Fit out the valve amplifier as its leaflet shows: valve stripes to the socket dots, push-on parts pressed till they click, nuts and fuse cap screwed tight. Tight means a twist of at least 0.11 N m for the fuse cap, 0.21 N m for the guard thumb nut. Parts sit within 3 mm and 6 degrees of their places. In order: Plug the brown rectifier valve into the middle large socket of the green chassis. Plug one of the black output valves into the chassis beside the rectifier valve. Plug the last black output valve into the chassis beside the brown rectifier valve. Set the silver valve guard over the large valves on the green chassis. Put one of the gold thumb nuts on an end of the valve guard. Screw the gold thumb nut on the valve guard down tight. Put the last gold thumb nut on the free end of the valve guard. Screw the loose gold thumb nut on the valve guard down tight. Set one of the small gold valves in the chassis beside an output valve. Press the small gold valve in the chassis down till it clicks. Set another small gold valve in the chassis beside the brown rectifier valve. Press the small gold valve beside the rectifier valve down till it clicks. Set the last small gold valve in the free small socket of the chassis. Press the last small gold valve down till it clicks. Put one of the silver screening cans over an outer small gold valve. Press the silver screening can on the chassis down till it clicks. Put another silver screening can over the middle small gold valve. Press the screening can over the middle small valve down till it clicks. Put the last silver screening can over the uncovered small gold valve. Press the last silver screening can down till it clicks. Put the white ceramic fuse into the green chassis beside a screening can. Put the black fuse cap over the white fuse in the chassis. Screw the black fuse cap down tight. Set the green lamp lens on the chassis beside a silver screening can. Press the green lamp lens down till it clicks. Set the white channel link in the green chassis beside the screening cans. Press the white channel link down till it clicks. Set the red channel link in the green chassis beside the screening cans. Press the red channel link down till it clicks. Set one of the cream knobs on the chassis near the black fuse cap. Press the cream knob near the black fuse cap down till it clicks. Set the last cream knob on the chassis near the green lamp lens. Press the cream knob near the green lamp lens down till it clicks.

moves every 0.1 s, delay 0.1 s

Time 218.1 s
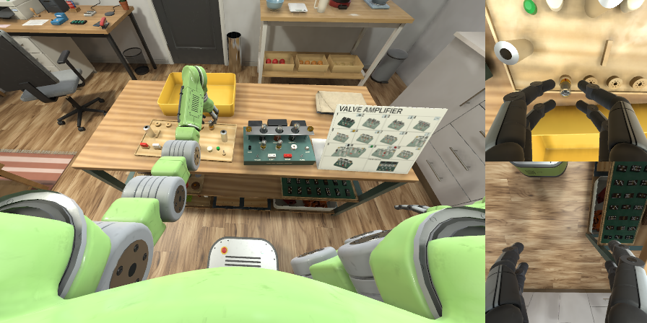C559 R652650272500600500502500600126t518426647i518574647m482574647r482426647e582613252 L459649406501599516400499510034t519525647i518475647m482475646r482525646e455604320

Le499489497
L500500499
L500500498
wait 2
L499508500501500499500
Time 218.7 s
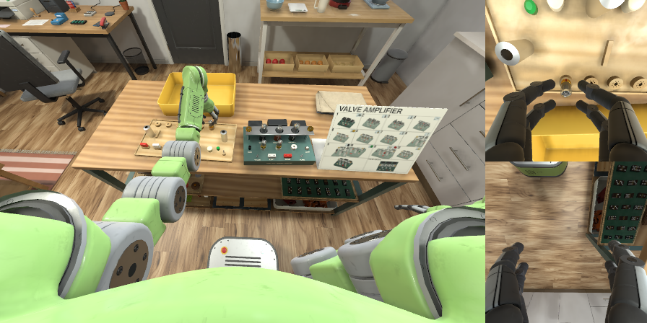C559 R652650272500600500502500600126t518426647i518574647m482574647r482426647e582613252 L460649406501599516400499510034t519525647i518475647m482475646r482525646e456604320

L499516500
L499519499501500499500
L499516500
L499512499
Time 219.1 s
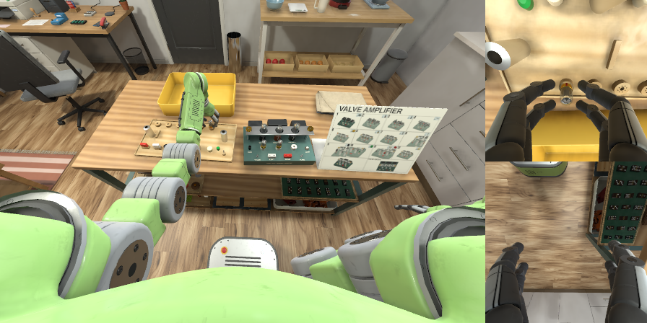C559 R652650272500600500502500600126t518426647i518574647m482574647r482426647e582613252 L460656406502598517400500510034t519525647i518475647m482475646r482525646e455606319

L499507499
hold
hold
hold
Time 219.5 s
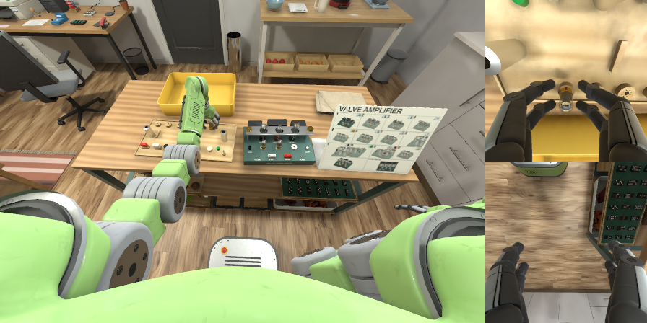C559 R652650272500600500502500600126t518426647i518574647m482574647r482426647e582613252 L460658406502598518400500510034t519525647i518475647m482475646r482525646e455607319

hold
Lt500495500i500505500m500504500r500495500
hold
Lt500495500i500505500m500504500
Lt500495500i500505500m500504500r500495500
Lt500499500i500501500m500502500r500499500
